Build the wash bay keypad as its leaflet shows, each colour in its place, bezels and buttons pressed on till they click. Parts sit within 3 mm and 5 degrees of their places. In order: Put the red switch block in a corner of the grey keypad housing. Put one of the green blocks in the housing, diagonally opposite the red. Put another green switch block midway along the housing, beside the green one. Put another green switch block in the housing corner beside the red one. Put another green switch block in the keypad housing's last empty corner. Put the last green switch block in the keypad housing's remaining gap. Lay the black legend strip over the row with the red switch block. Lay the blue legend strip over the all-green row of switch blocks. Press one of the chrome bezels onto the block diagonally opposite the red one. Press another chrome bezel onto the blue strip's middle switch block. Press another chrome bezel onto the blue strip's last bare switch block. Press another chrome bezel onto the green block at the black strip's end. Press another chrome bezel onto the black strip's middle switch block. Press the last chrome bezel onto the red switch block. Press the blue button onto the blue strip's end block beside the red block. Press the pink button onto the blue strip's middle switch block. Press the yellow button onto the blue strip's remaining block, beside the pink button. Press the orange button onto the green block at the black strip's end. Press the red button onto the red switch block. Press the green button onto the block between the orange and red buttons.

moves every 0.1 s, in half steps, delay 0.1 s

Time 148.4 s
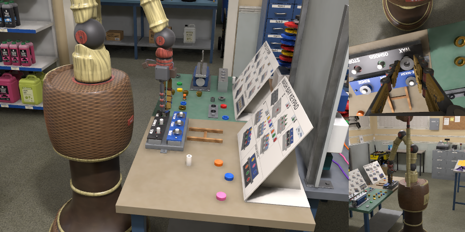C526 R493648579501600500527500596034e444488598

R498522500
R498512501
hold
hold
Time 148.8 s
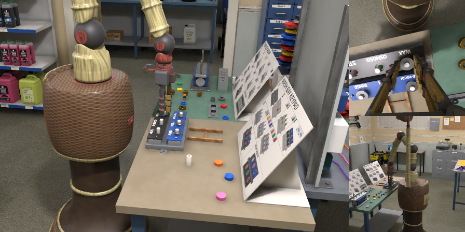C526 R493652579500600500527500596034e448490597

R498502500500500500510
R498502500500500500507
hold
hold
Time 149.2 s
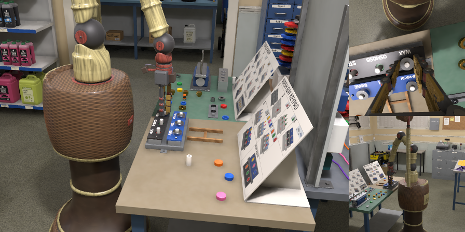C526 R493653579501600500527500596035e448490597

hold
hold
R498494501
R498486500
